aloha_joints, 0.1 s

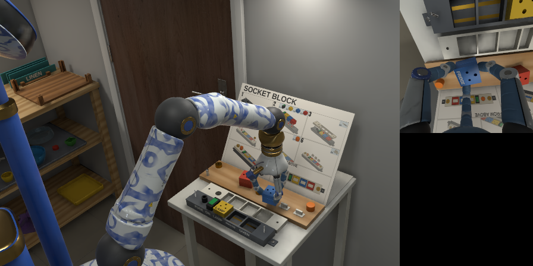R joints -6 30 -1 90 0 59 -63, 557 51 83, 0 0 -100, 36 93 0, 49, tips 0 -32 146, 28 16 146, -28 17 146. Torso joints 495. Base. Camera -102 -731 934, 41 75 -52, 84 -53 -10
[-0.109, 0.532, -0.011, 1.570, 0.006, 1.038, -1.101, 0.34, 0.000, -0.032, 0.146, 0.028, 0.016, 0.146, -0.028, 0.017, 0.146, 0.495, 0.000, 0.000, 0.000]

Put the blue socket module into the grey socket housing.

[-0.201, 0.467, -0.104, 1.675, 0.056, 1.010, -0.657, 0.24, 0.000, -0.022, 0.143, 0.015, 0.008, 0.141, -0.015, 0.009, 0.141, 0.495, 0.000, 0.000, 0.000]
